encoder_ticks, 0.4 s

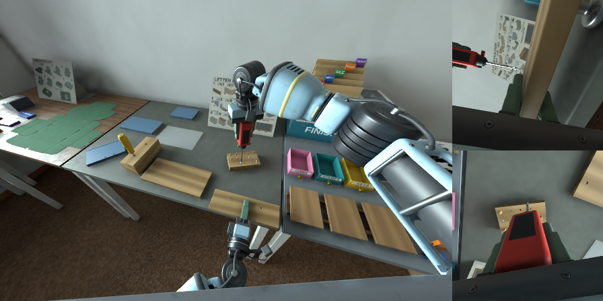R joints 113 11 -83 57 -95 96 34, 626 -93 987, 0 -1 -100, -20 98 -1, 42. L joints 26 2 -60 91 -88 -43 0, 434 -92 809, 95 -30 1, 1 0 -100, 16. Torso joints 432. Base. Head -3 45. Camera 183 -4 1345, 71 -4 -70, -5 -100 0
3337,2177,1108,2695,969,3141,2432,42,2340,2071,1362,3089,1052,1563,2042,16,432,0,0,2048,2014,2555

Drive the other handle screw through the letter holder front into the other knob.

3321,2357,1132,3053,1003,3174,2612,32,2274,2080,1313,3142,1012,1535,2027,0,432,0,0,2048,2014,2555
